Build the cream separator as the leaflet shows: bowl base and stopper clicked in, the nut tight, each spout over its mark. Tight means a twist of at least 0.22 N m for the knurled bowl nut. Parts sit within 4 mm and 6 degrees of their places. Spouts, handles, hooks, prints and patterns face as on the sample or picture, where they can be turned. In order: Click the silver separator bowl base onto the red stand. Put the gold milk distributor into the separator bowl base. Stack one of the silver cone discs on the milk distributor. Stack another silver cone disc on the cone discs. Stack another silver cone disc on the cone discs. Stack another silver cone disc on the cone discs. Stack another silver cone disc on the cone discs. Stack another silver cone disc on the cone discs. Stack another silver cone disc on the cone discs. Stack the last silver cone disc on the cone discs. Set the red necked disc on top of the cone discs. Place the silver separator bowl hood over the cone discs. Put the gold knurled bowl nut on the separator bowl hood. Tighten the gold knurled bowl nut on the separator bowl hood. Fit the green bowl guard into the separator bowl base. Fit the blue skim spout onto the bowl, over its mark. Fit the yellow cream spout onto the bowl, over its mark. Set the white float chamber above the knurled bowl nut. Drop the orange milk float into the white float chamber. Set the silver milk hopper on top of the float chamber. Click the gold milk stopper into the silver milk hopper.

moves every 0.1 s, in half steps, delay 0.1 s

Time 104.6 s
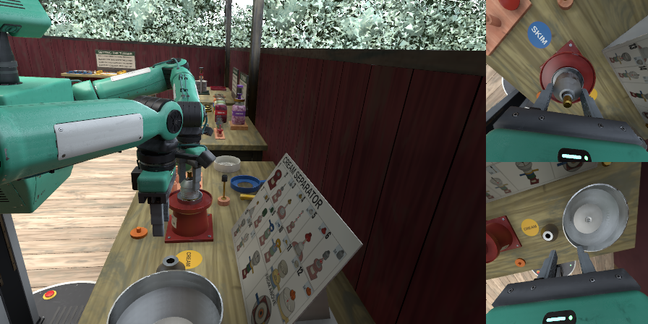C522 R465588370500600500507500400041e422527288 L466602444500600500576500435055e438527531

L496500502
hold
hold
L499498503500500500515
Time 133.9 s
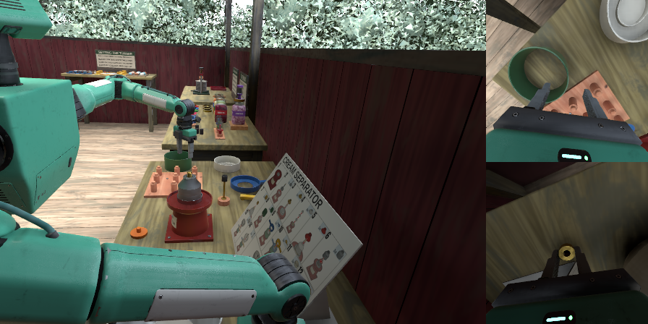C522 R518634331500600501400500500031e438546296 L441619558500600500576500435067e354552591

R485402532500474500500
R477404549498462501500
R473412563498448501500
R468422576500436500500
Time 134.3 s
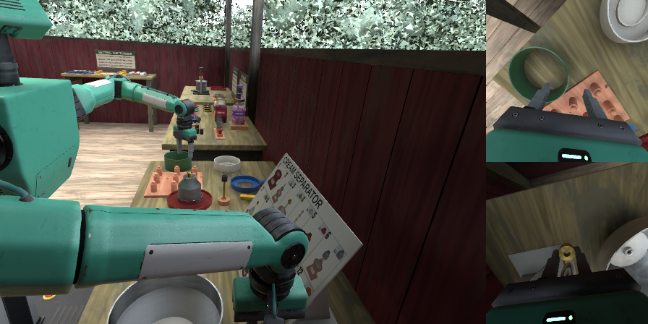C522 R515616339500600500402500480031e436538295 L440619558500600500576500435067e354552591

R463434583500428500500e507472514
R461442588501426502500e512470521
R459450594501426502500e517474525
R458456596501426502500e520478528
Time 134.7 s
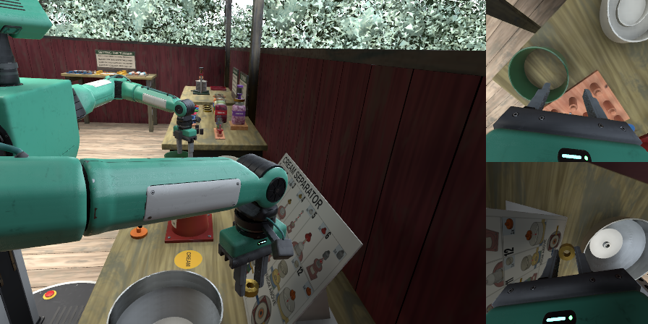C522 R508603356500600500425500434031e437532298 L441619558500600500576500435067e354552591

R457462597500426500500e522478531
R455464598500426500500
R452468597500426500500
R453472599501426502500
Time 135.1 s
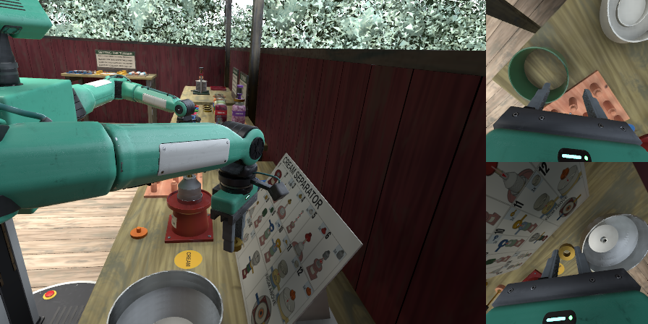C522 R499596377500600499470500405031e442528305 L441620558500600500576500435067e354552591

R454476596501426502500e534486550
R453476599501426502500e534484555
R451478600502426499500e534484559
R450480601500426500500e535486565
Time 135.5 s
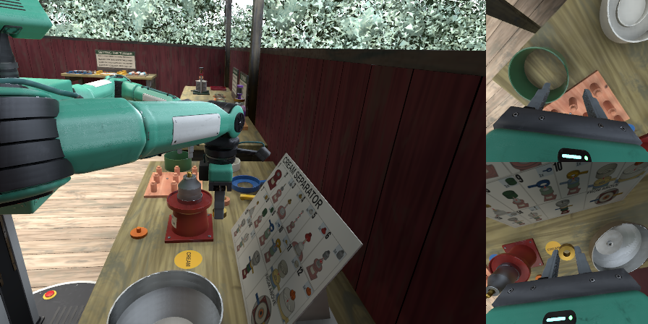C522 R489591398500600500523500403031e449525316 L441620558500600500576500435067e354552591

R449482599500426500500e535488570
R449484599501426502500e534490573
R450486596501432502500e531490576
R450488596500438500500
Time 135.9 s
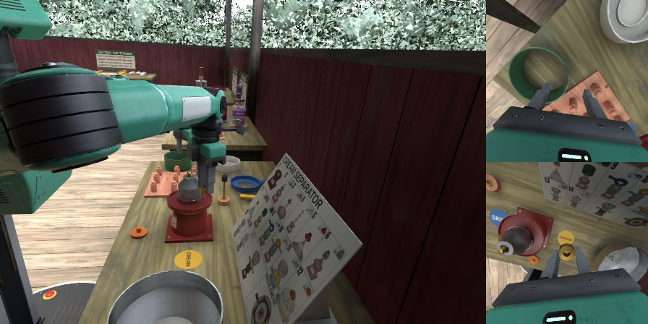C522 R478587421500600500573500432031e456522331 L441620559500600500576500435067e354552591

R448490597502450499500
R450492592502464499500
R459494574500478500500e516494573
R470496553500490500500e509492554
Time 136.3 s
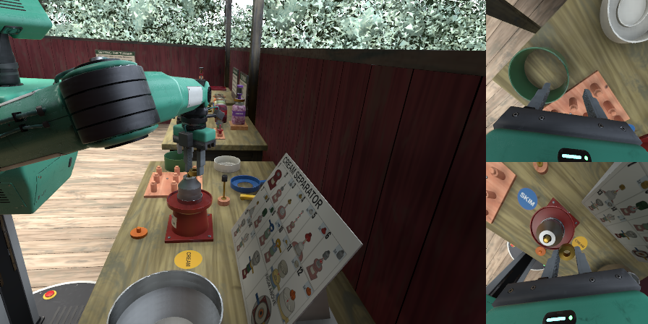C522 R468586440500600499589499455031e460521348 L441620559500600500576500435067e354552591

R479500530e505498533
R487502515503500501500e504502516
R494502505
hold
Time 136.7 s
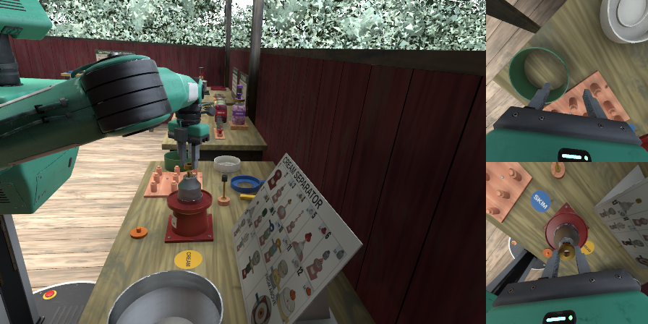C522 R465586445500600500590500456031e461520352 L441620558500600500576500435067e354552591

hold
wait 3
R500498496
hold
R498498496
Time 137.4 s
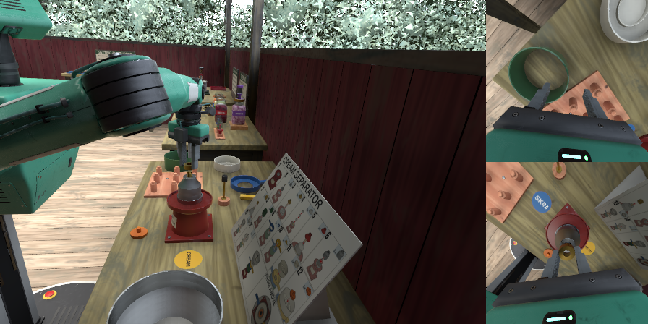C522 R465586445500600500590500456031e461520352 L441620559500600500576500435067e354552591

hold
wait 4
R498506496
R500514496
R500518496
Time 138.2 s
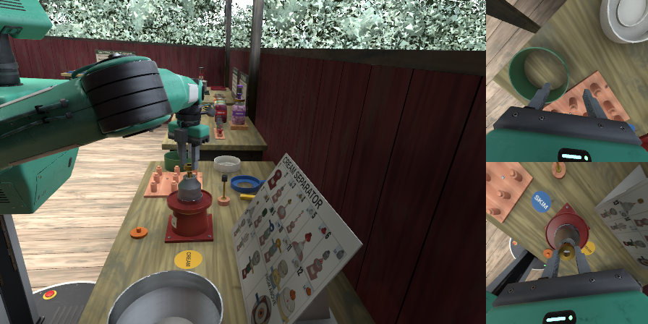C522 R465588445500600500590500456031e461521352 L441620559500600500576500435067e354552591

R499518498
R499516498
R499512498
hold
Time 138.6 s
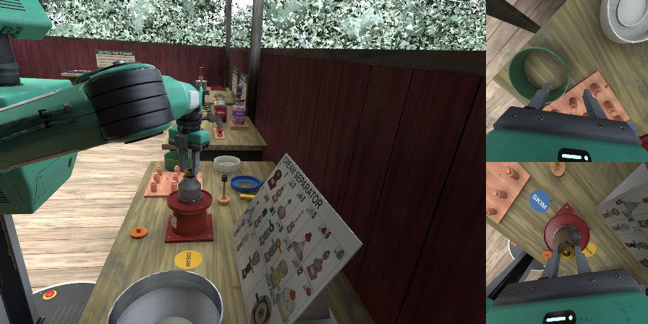C522 R465591445500600500590500456031e462523352 L441620559500600500576500435067e354552591

R499502498
hold
hold
R499502498499524498500
R499502498499550498500
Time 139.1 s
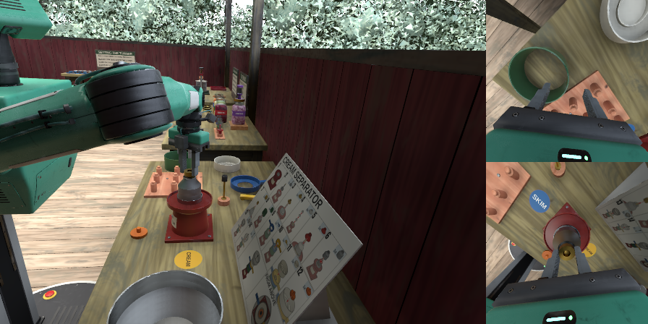C522 R465591445500600500587500451031e462523352 L441620558500600500576500435067e354552591

R499502498499580498500e495480507
R499502498499600498500
R501502497499610498500e489470510
R501502497499610498500
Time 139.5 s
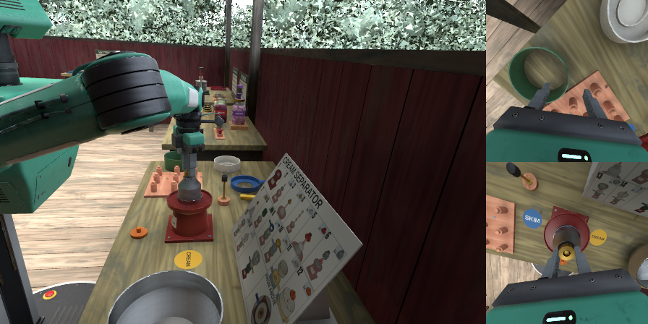C522 R465591445500600500531500405031e460518353 L440620559500600500576500435067e354552591

R501502497499612498500e487468511
R500502496499612498500
R500502496499612498500e487466513
R502500495499612498500
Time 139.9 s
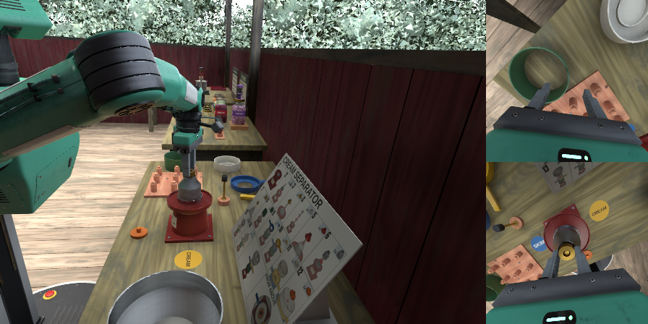C522 R465591445500600501454500411031e457512355 L441620559500600500576500435067e354552591

R502500495499612498500e482462518
R501500493499610498500
R499500494499610498500
R499500494499612498500e478460522
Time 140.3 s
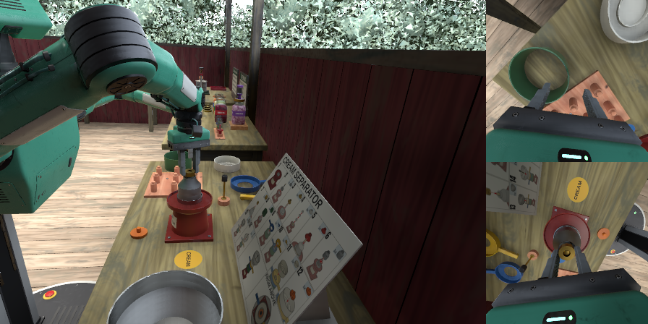C522 R466592445500600501408500461031e454505357 L440620559500600500576500435067e354552591

R498500492499612498500
R498500492499610498500
R496500493497612499500e472458529
R496500493497612499500e469454536
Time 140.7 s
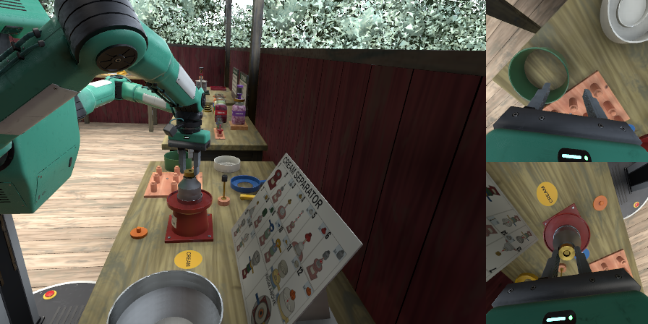C522 R466592445500600501408500538031e449496362 L441620559500600500576500435067e354552591

R496500493499612498500e467456537
R495500494497612499500e466458539
R495500494498610501500e464460540
R495500494500610500500e466466539
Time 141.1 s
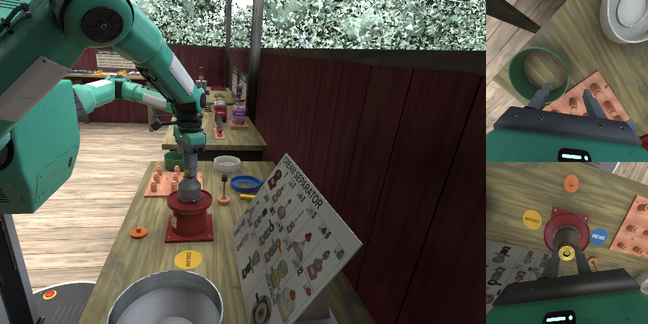C522 R466592445500600501472499596031e441487368 L441620558500600500576500435067e354552591

R493500495497612499500e478478529
R493500495500612500500e493494512
R494500496500610500500e502502504
R494500496500610500500e503504505
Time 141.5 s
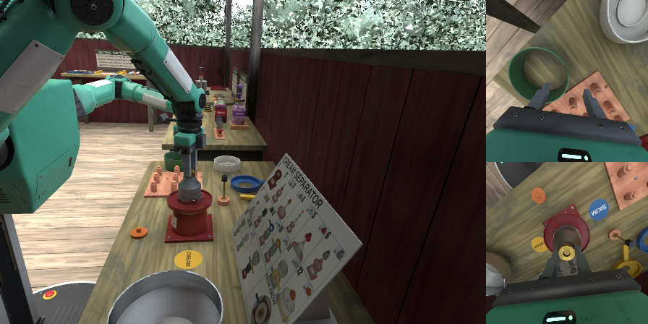C522 R466592445500600500540500592031e438484371 L441620558500600500576500435067e354552591

R494498496500612500500e499500507
R495498498500608500500e496498511
R495498498500590500500
R495498498500570500500
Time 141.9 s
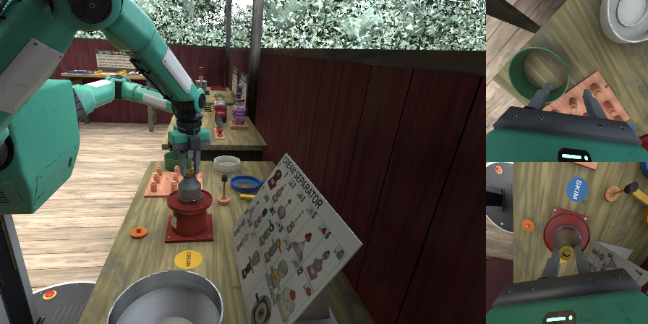C522 R466592444500600500593500536031e437483373 L441620558500600500576500435067e354552591

R496498500500540500500
hold
hold
hold
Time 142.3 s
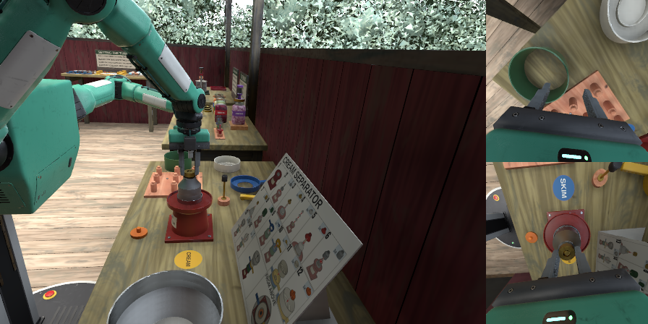C522 R466592444500600500597500524031e435481375 L441620558500600500576500435067e354552591

R496498500500500500517
hold
hold
hold
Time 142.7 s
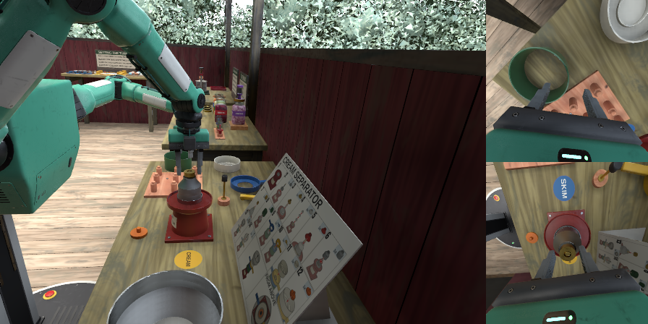C522 R466592445500600500597500524048e435481375 L440620559500600500576500435067e354552591

R498500496500494500500
R498500496500474500500
R499498498500448500500
R499498498500418500500
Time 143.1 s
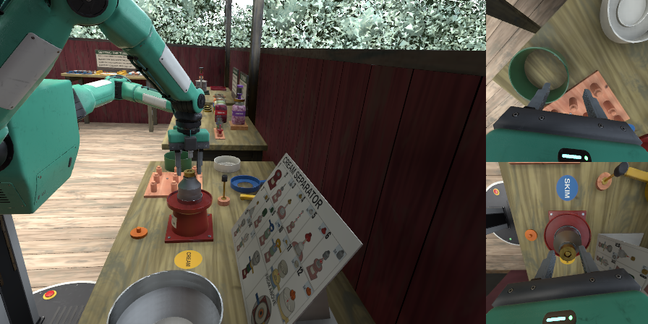C522 R466592445500600500588500548048e437483373 L441620559500600500576500435067e354552591

R499498498500396500500
R498498496500388500500
R498498496500386500500
R499500498500384500500
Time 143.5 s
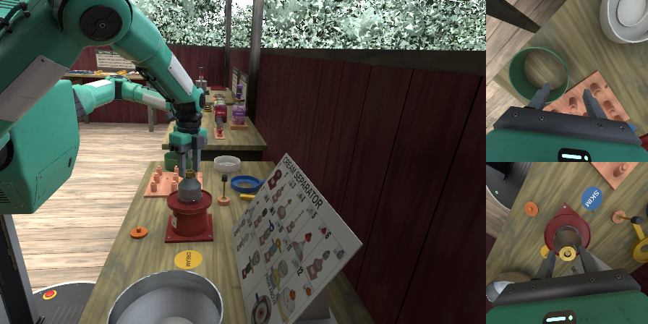C522 R466592444500600500535500593048e445491365 L441620558500600500576500435067e354552591

R499500498500386500500
R499500498500384500500
R498498496500384500500
R498498496498386501500e525540483
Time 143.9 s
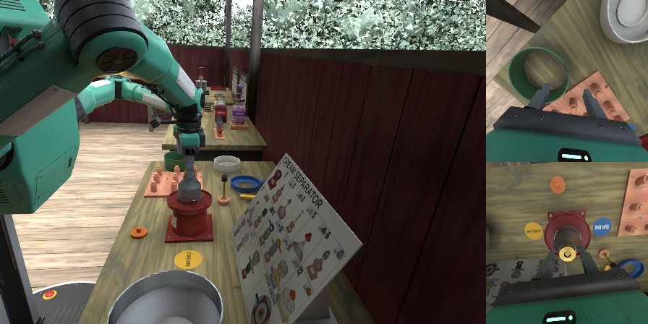C522 R466592444500600500455500589048e452501359 L441620559500600500576500435067e354552591

R498498496498384501500
R497500499501384502500
R499500498501386502500e521540488
R499498498500384500500
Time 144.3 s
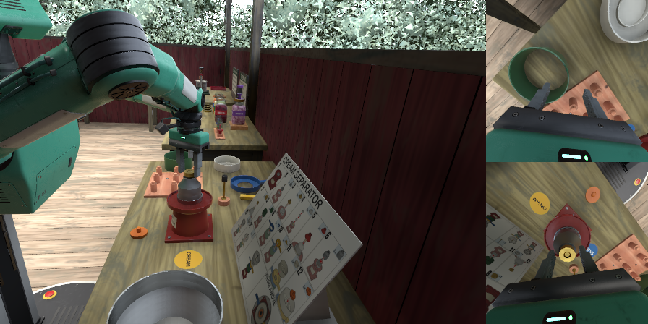C522 R466592444500600500402500517048e456509356 L441620558500600500576500435067e354552591

R497498499500384500500
R497500499500384500500e516536492
R501500497500384500500
R498498496498386501500
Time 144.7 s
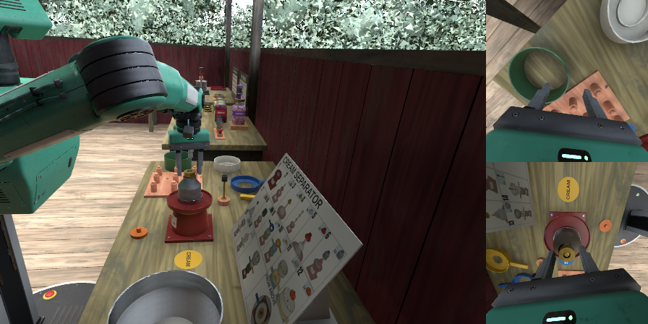C522 R466592444500600500421500439048e459516354 L441620559500600500576500435067e354552591

R498498496498384501500e513532494
R499498498501384502500
R499498498501386502500
R499500498500384500500e509526500
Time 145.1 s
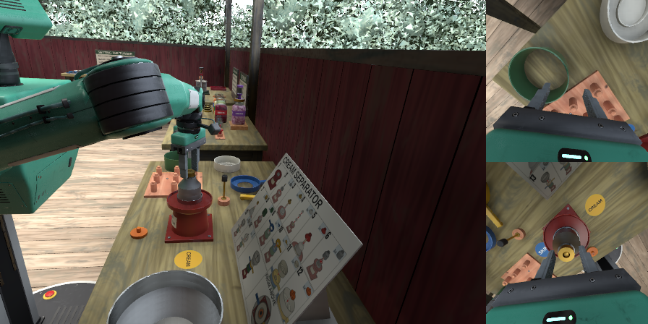C522 R466592444500600500481500402048e462523352 L441620559500600500576500435067e354552591

R499500498500384500500
R496498497500384500500
R496498497498388501500
R499498498500404500500e506520504
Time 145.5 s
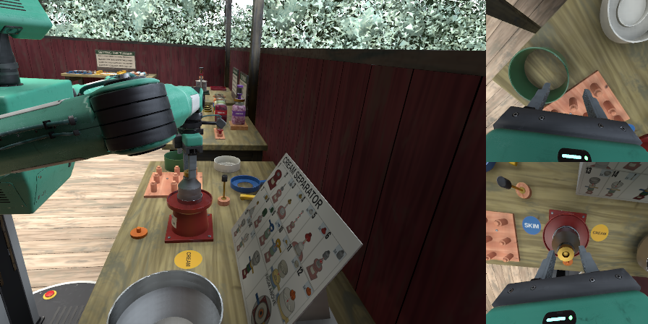C522 R466592444500600500559500419048e463529351 L441620559500600500576500435067e354552591

R499500498500428500500
R496498497500460500500
R496498497
R499498498
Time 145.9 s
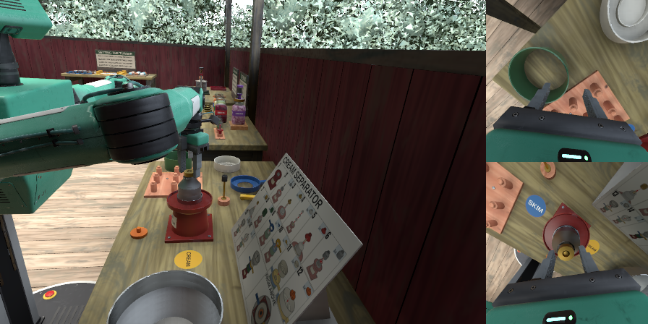C522 R466592444500600500583500444048e464530351 L441620559500600500576500435067e354552591

hold
R499500498500500500460
R499498498500500500460
R498498496500500500461
hold
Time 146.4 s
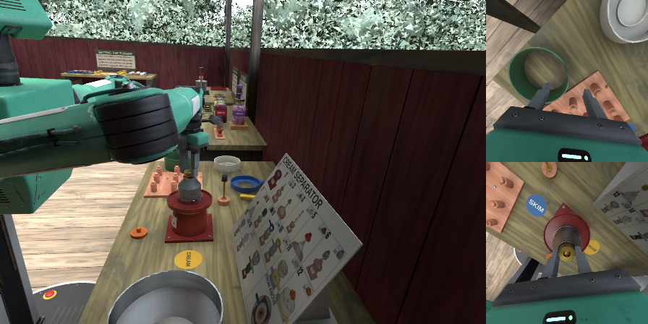C522 R465592445500600500583500444031e464530352 L440620559500600500576500435067e354552591

R500498496499506498500
R500498496499526498500
R500498496499552498500
R500498496499582498500e495480503
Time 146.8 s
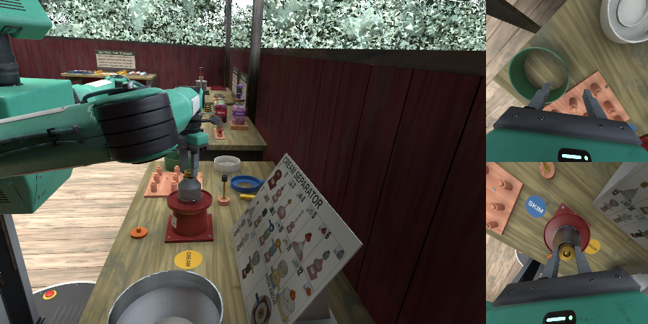C522 R465592445500600500576500435031e464530352 L441620559500600500576500435067e354552591

R500498496499604498500
R502498495499614498500e492472506
R502498495499616498500
R502498495499618498500
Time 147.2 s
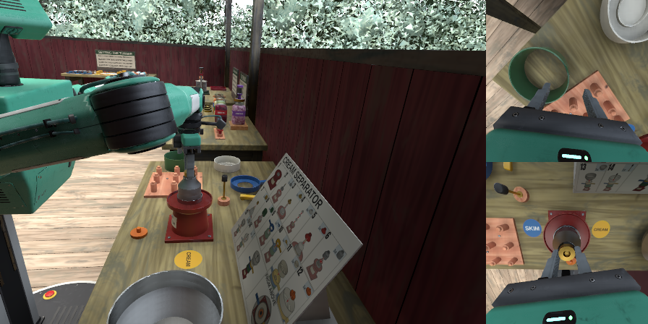C522 R465592445499600500514501401031e462525352 L440620559500600500576500435067e354552591

R502498495499618498500e491470509
R502498495499618498500
R501498493499616498500
R501498493499618498500e487466511
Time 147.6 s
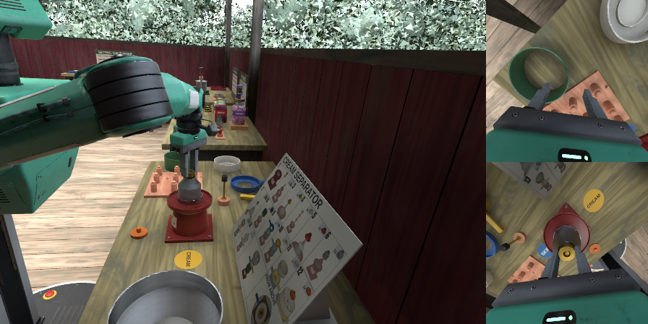C522 R465592445499600501428500430031e460519353 L440620559500600500576500435067e354552591

R501498493499616498500
R501498493497618499500
R500498491497616499500e485464514
R500498491497618499500e481460516
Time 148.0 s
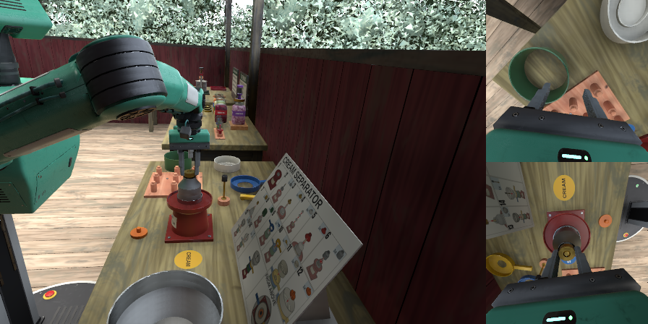C522 R466592445499600501400500495031e458512355 L441620559500600500576500435067e354552591

R498498492497616499500e482462518
R498498492497618499500e482462518
R498498492497616499500e479460521
R498498492497618499500e478460524
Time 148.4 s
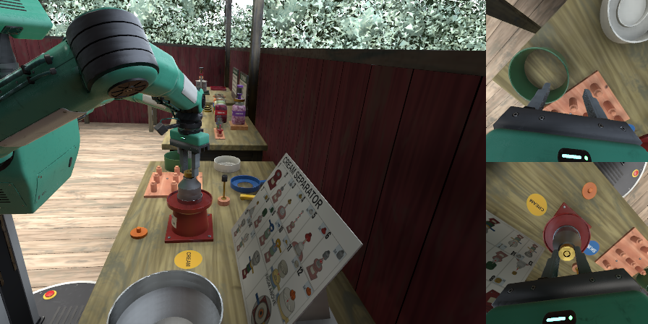C522 R466592445500600501429499570031e453504358 L441620559500600500576500435067e354552591

R496498493498616501500e477460525
R496498493498618501500
R497498495498618501500
R497498495500616500500
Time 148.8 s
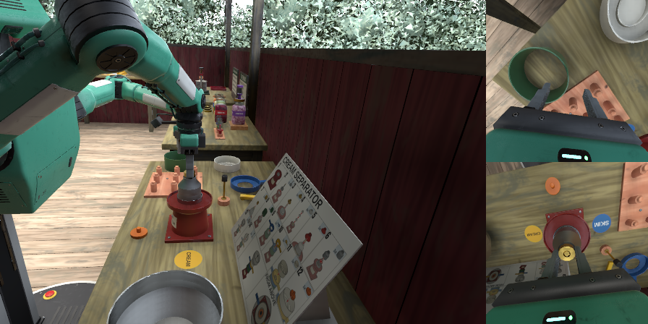C522 R466592445500600501514499599031e448495362 L441620559500600500576500435067e354552591

R496498496500616500500
R496498496500618500500e463456543
R496498497500612500500
R496498497500596500500
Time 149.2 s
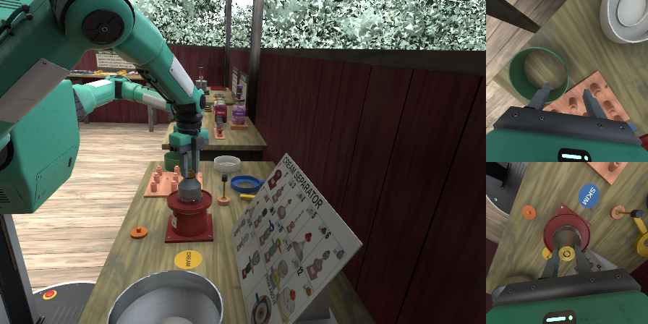C522 R466592444500600500576500565031e441486370 L441620558500600500576500435067e354552591

R496498497500574500500
R496498497500540500500
R498498496500516500500
hold
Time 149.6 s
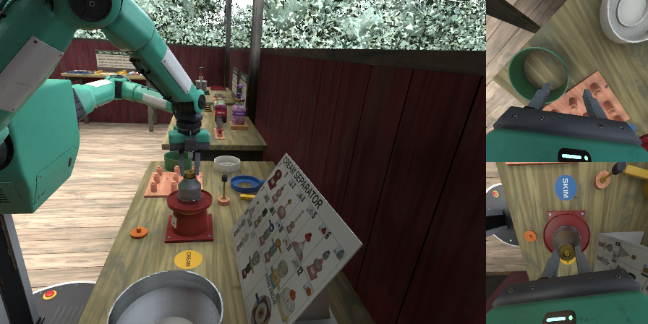C522 R466592444500600500596500527031e437483373 L441620559500600500576500435067e354552591

hold
R497498499500500500517
hold
hold
